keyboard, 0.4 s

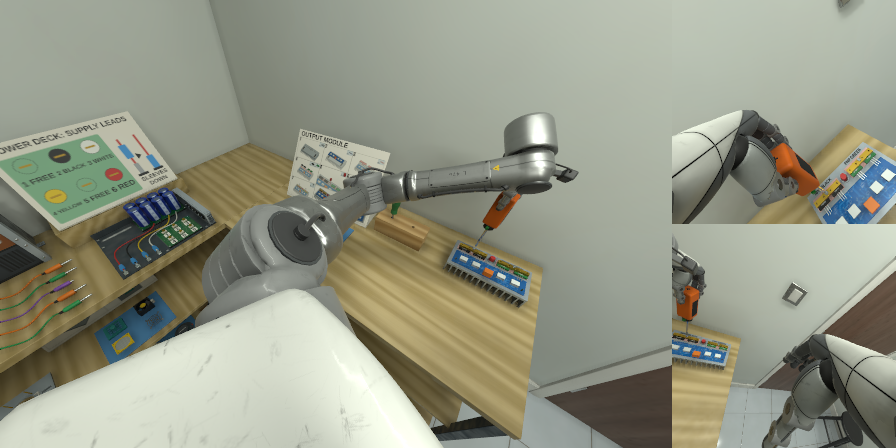R 470 253 105, 0 100 0, 89 0 46, 104, tips 9 -10 133, 25 112 135, 7 113 135, -11 113 131. L 465 392 479, 2 100 0, -75 1 -66, 35, tips 14 -24 134, 27 -75 135, 5 -75 135, -11 -47 60. Base. Head 63 45. Camera 659, 0 70 71, 100 0 0

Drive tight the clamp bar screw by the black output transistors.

L> f5 x15
